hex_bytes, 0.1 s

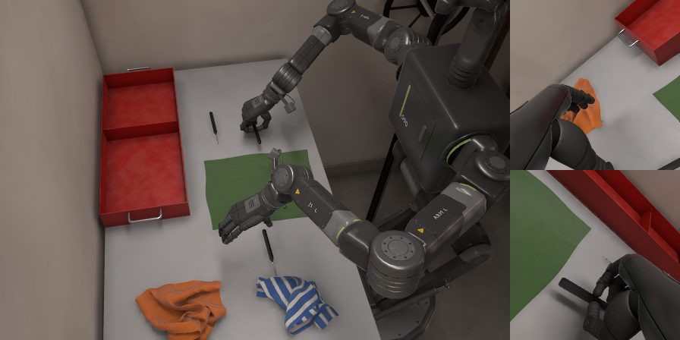R 2 1194 1100, 0 100 0, -97 0 -25, 2, tips 18 34 106, 18 57 108, 7 45 65, -10 42 57, -22 41 52. L -19 1070 656, 0 100 0, 98 0 18, 96, tips 15 12 123, 21 -106 124, 4 -106 125, -13 -107 122, -28 -104 102. Base. Camera 1234, 0 79 62, 100 0 0

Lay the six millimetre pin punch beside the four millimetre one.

8AD7ED80F7FE7FF819FFF800800800800800800800800800800800800800800800800800800800800800000800800800800800800800800800800800800800800800800800800
